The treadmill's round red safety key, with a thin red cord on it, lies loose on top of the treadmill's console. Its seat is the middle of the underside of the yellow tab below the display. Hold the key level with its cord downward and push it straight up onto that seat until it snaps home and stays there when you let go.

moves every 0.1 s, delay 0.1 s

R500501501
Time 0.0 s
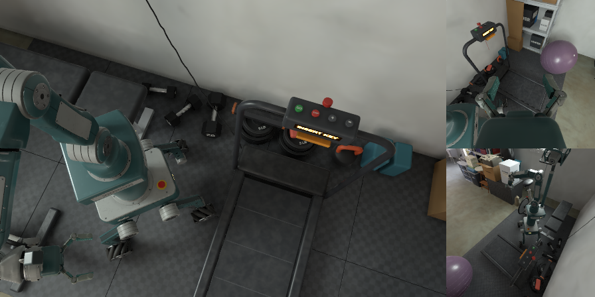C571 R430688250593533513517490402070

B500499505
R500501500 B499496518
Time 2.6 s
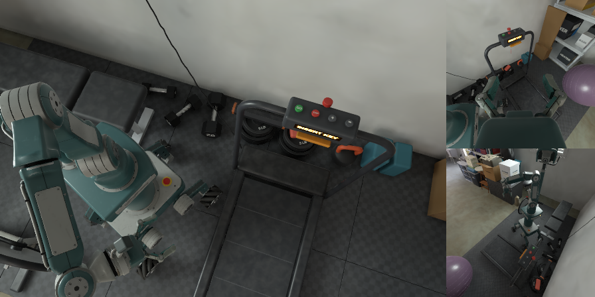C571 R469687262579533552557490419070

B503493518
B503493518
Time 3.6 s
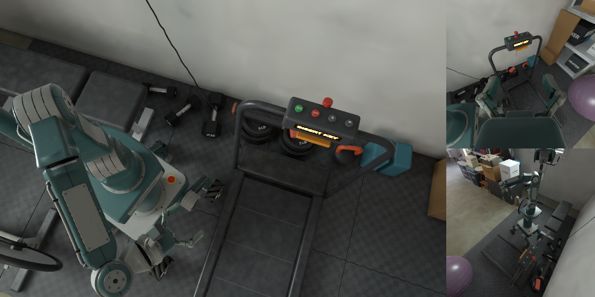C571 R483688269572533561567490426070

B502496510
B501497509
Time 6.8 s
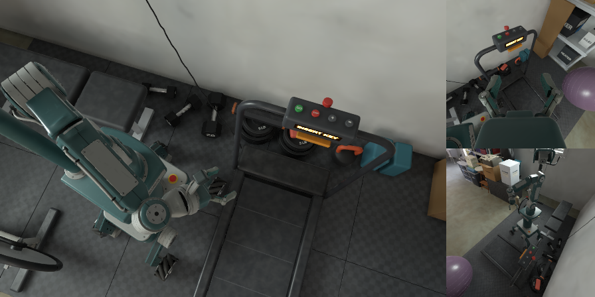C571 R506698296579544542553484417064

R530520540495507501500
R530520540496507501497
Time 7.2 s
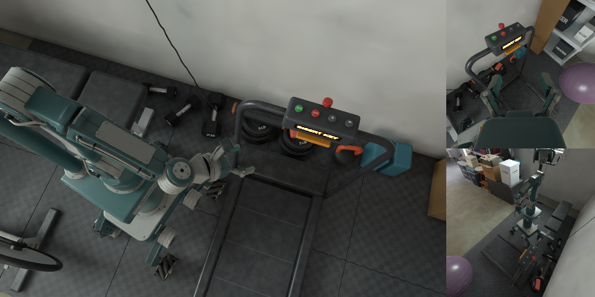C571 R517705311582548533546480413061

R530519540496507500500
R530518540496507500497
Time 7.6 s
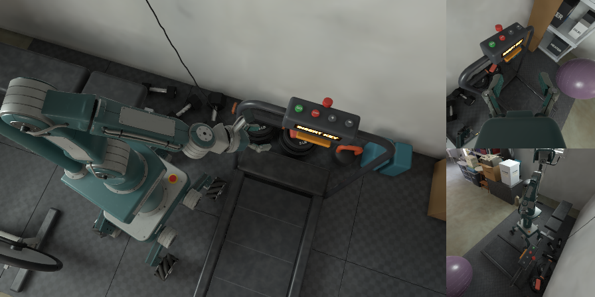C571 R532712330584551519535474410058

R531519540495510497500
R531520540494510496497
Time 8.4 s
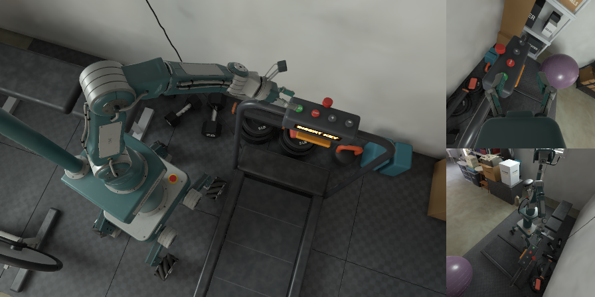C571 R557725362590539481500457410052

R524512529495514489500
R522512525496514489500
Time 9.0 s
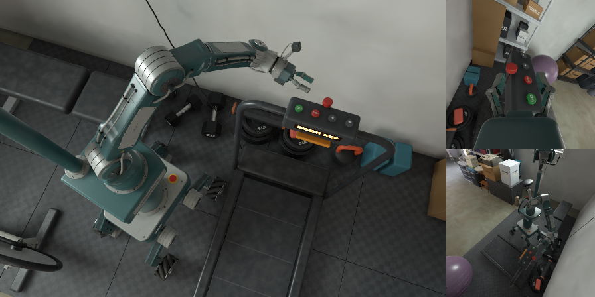C571 R573733379584514448458455421049

R515510508500514487500
R513510506500513487500
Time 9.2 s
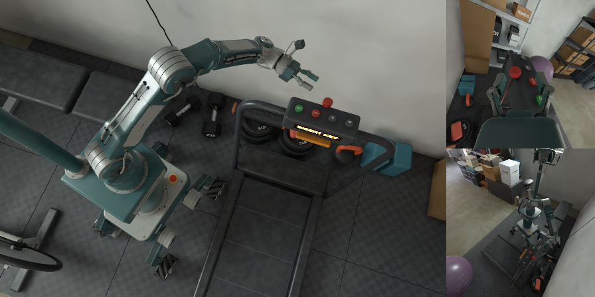C571 R576735381579506439446460426049

R512510503501513487500
R511511501502513487500
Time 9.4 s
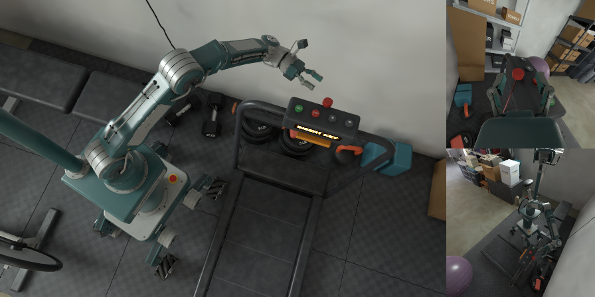C571 R578737382575500433438464430049

R509511497502513487497
R508510495502512488500
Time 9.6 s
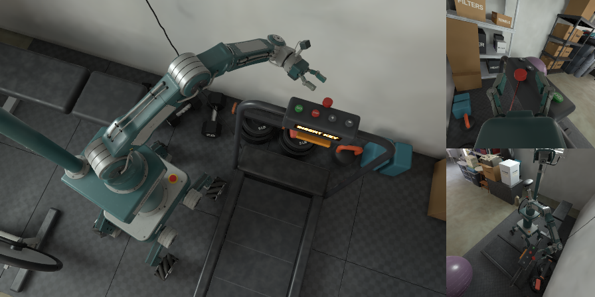C571 R581739382567495426428471437049

R506509493503510489500
R504508492503508491500
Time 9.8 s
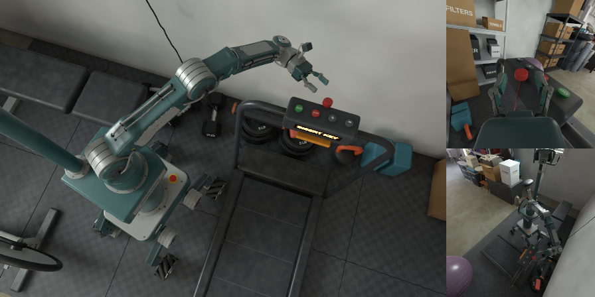C571 R583741380558490419419481444046

R502506493502506494500
R501504495501504496500
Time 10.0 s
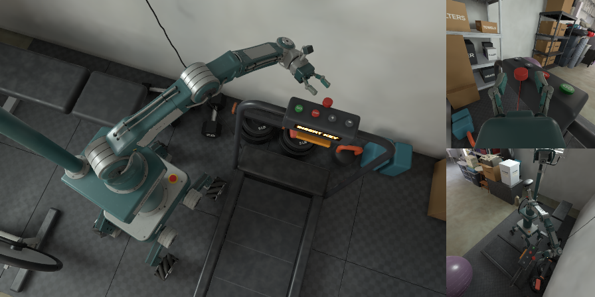C571 R583743379554489416416486448046

R501502498500502497500
R500501499
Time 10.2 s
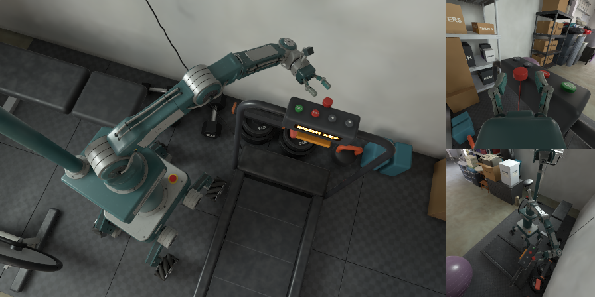C571 R584743378552488415415488449046

hold
hold
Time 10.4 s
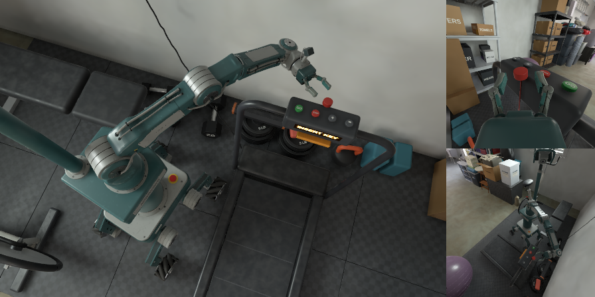C571 R584743378552488415415488449046

hold
R503504493500500501500
R507508487
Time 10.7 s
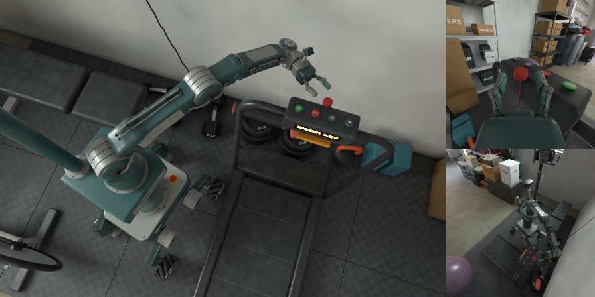C571 R584743378552488416415488449046

R509509484499500501500
R508507485
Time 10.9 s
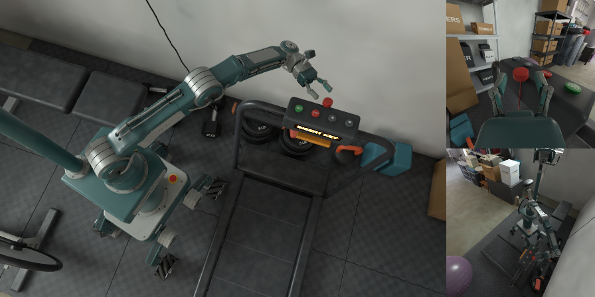C571 R586745375552488415415487449046

R507505486
R505503489500500501500
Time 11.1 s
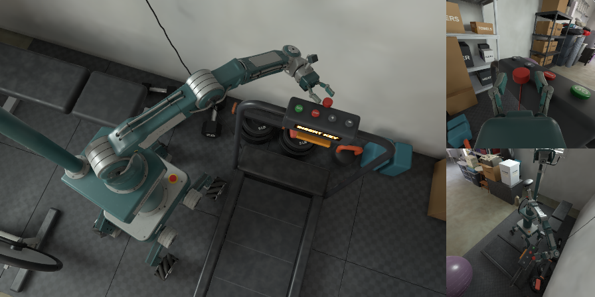C571 R587746372552488416415486449046

R504502492
R502501494
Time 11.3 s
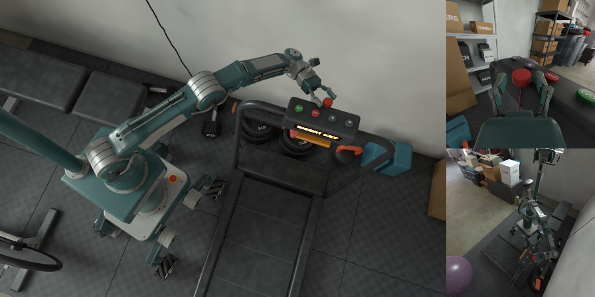C571 R588747370552488416415486449046

hold
hold
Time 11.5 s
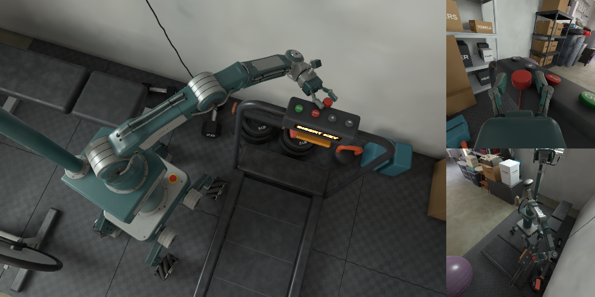C571 R589747369552488416415485450046

hold
R499500499500500500477
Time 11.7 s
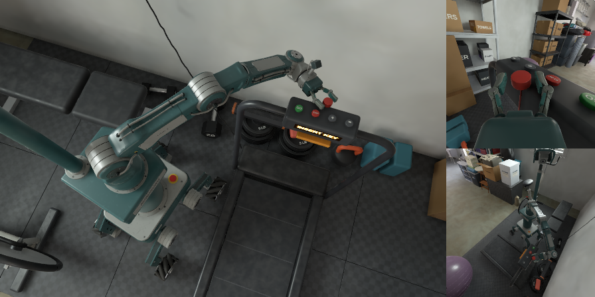C571 R589747369552488416415485449046

hold
hold
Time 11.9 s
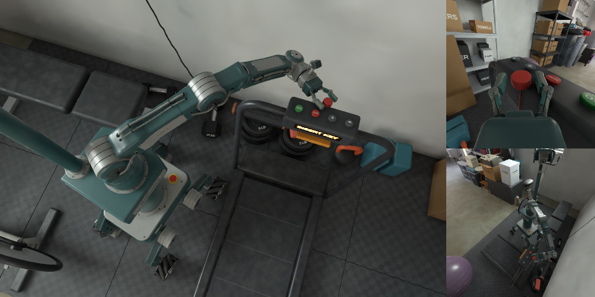C571 R589747368552488416415485449038

hold
hold
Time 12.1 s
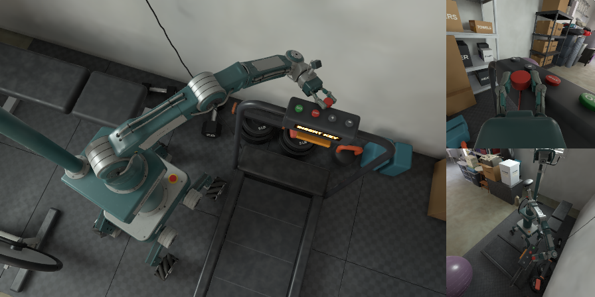C571 R589747368552488416415485449030

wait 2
R500500500500500500490
hold
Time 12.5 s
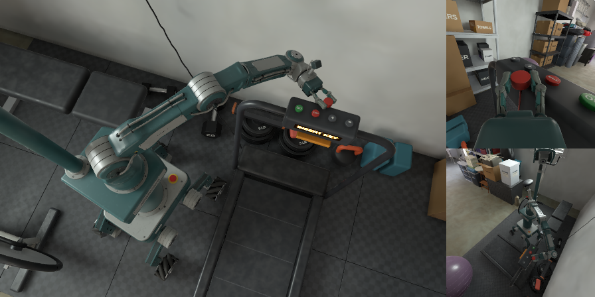C571 R589747368552488416415485449030

hold
hold
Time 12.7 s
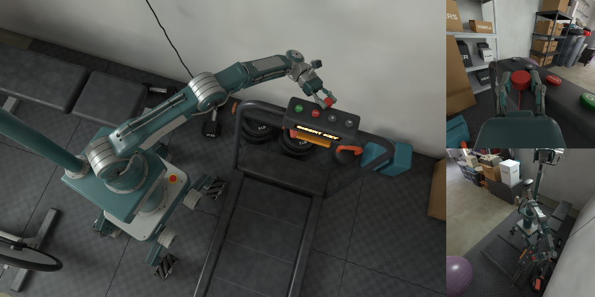C571 R589747369552488416415485450030

hold
hold
hold
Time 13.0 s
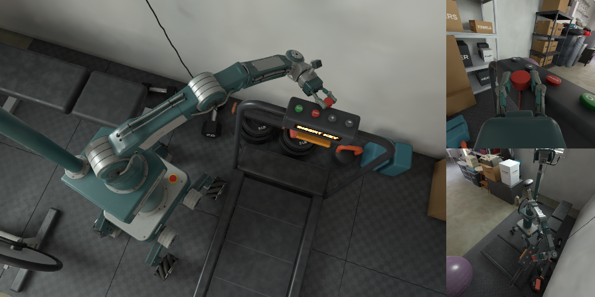C571 R589747369552488416415485449030

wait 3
R499501499
R498501499
hold
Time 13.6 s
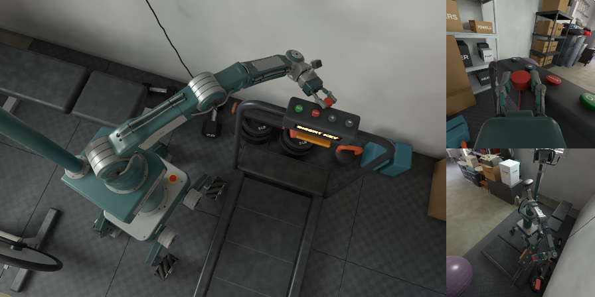C571 R589747369552488416415485449030

hold
hold
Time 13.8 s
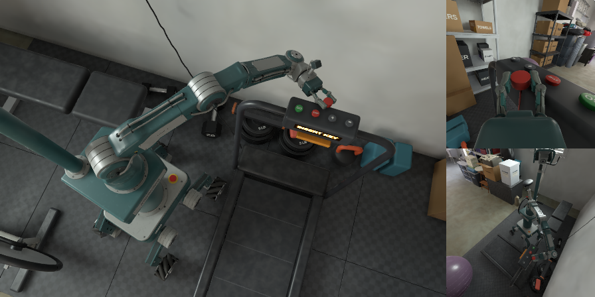C571 R589747368552488416415485449030

hold
R499489499
R499476499500499501500
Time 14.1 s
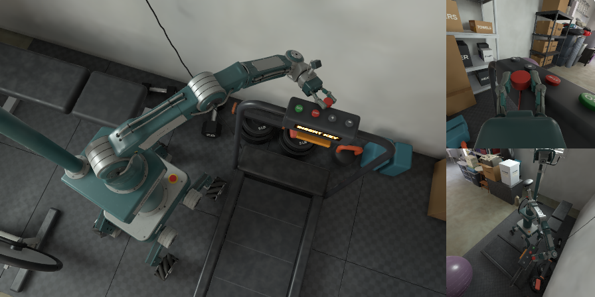C571 R589745368552488416415485450030

R498465497500496504500
R498462496500493508500
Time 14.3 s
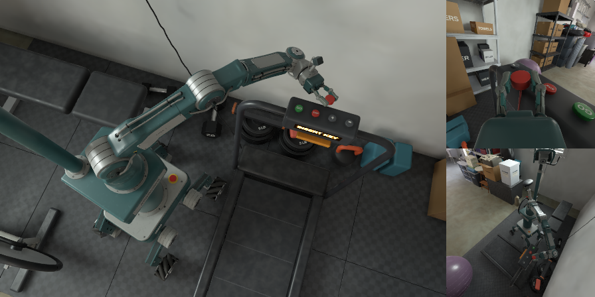C571 R589740368554489416416484448030

R498463495500490511500
R497468494501487513500
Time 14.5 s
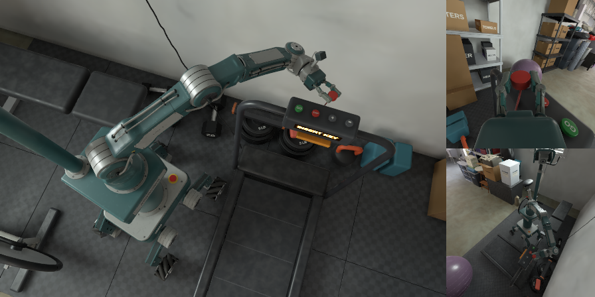C571 R589732368559492420420478444030

R496469493502486512500
R495467492503485511500
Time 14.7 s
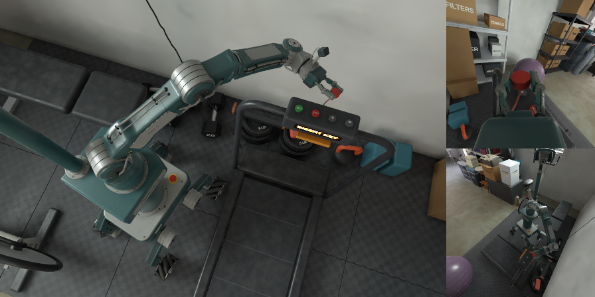C571 R588725366567499426429471436030

R495466492504484510500
R495466491504483509500
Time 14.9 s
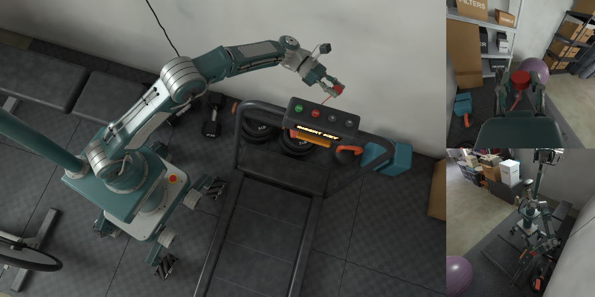C571 R588718365575506434439468428030

R495468489504483508500
R494470486504482507500
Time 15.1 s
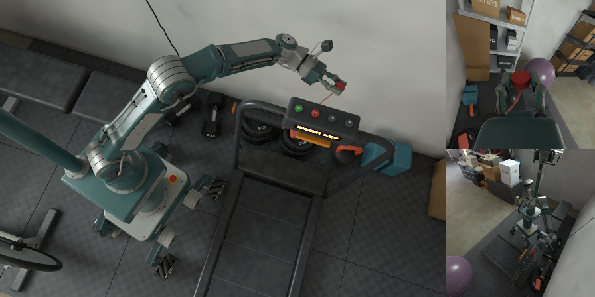C571 R587709363584514447454466418030

R492474483503482507500
R490477480502482507500
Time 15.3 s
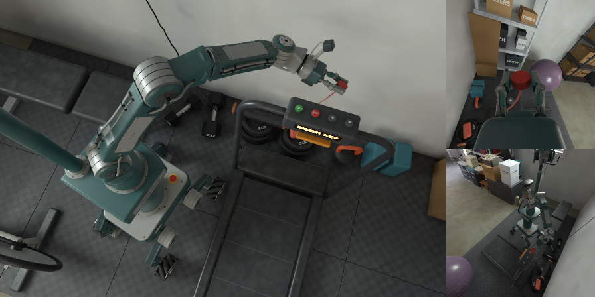C571 R586704360588518456464466413030

R489480476502482506500
R488483473502482505500
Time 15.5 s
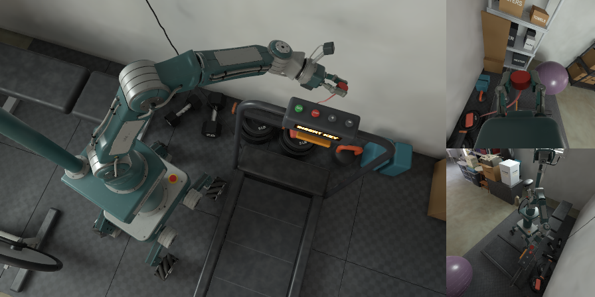C571 R583698355593524472481466408030

R487486469502481504500
R485489465502481504500
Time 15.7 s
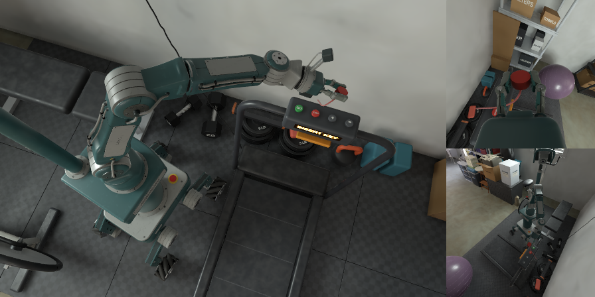C571 R580695348595527485495467406030

R483494462501481503500
R481500460501481502500
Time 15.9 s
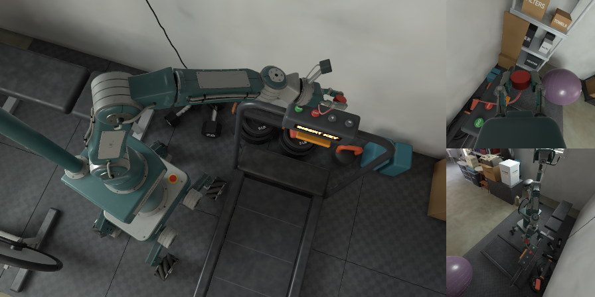C571 R578693342595530495505467406030

R482511461502481501500
R484523466503481501500
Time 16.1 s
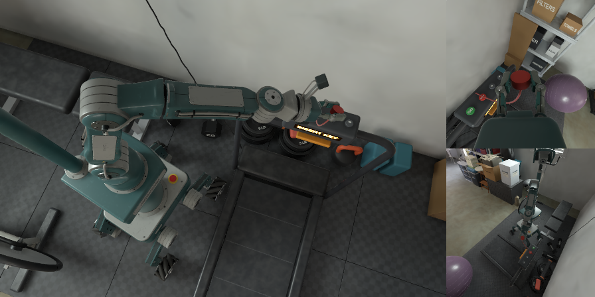C571 R574692332594531512522469408030

R486535472503481502500
R489542478504481503500
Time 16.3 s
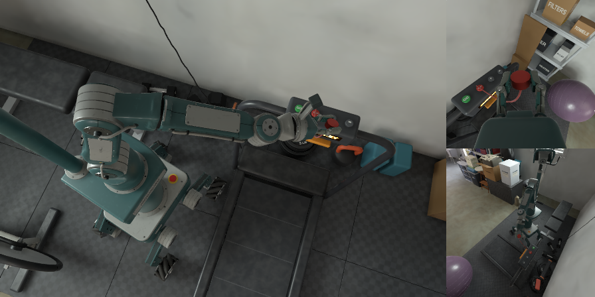C571 R571697327592531522532470410030

R494549486506483504500
R497554493507484505500
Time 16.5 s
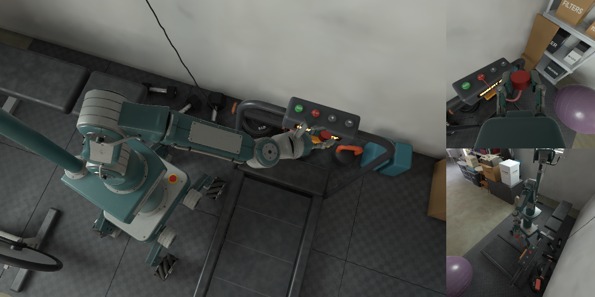C571 R569706322588532536544474414030

R499555498507486505500
R500555500508487505500
